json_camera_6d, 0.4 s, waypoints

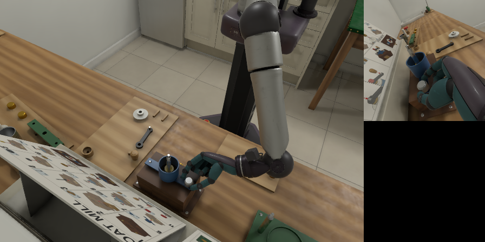R 22 167 698, -74 67 4, -54 -63 55, 14, tips 12 28 123, 17 69 126, 7 45 63, -10 41 56, -22 42 51. Base. Camera 730, 3 -67 -74
{"arm": {"position": [0.022, 0.167, 0.698], "rotation": [-0.390, -0.388, -0.835, -0.545, -0.634, 0.549], "gripper": 0.014, "thumb": [0.012, 0.028, 0.123], "index": [0.017, 0.069, 0.126], "middle": [0.007, 0.045, 0.063], "ring": [-0.010, 0.041, 0.056], "little": [-0.022, 0.042, 0.051]}, "base": [0.000, 0.000, 0.000]}

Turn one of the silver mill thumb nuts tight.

{"arm": {"position": [0.021, 0.164, 0.701], "rotation": [-0.236, -0.271, -0.933, -0.852, -0.403, 0.333], "gripper": 0.009, "thumb": [0.015, 0.030, 0.124], "index": [0.016, 0.062, 0.125], "middle": [0.006, 0.044, 0.074], "ring": [-0.010, 0.041, 0.066], "little": [-0.021, 0.039, 0.059]}, "base": [0.000, 0.000, 0.001]}
